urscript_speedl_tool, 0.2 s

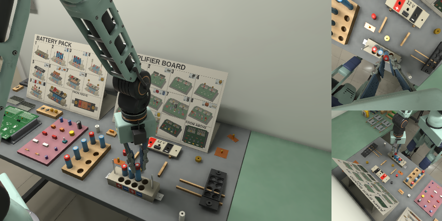R -73 566 498, 0 100 0, 94 0 35, 17. Base. Camera 675, 1 59 80, 100 -2 0

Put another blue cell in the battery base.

speedl(in_tool([-0.002, -0.001, 0.022, 0.00, 0.00, 0.00]), a=5)
rq_move(238)
set_base([0.000, 0.000, 0.00])
